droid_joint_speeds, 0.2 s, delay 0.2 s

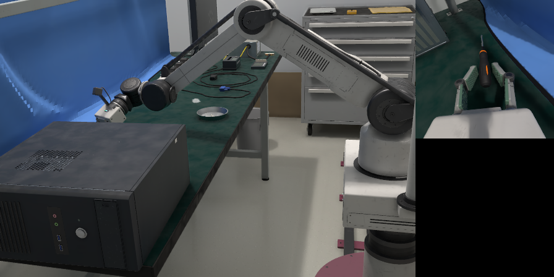R joints 7 58 126 62 74 98, 934 95 16, 39 81 -45, 90 -43 0, 34. Torso joints 111. Camera 163 1339 563, 26 -89 -37, -96 -26 -6

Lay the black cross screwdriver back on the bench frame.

[0.00, -0.04, -0.03, 0.00, 0.00, 0.00, 0.64, 0.000]
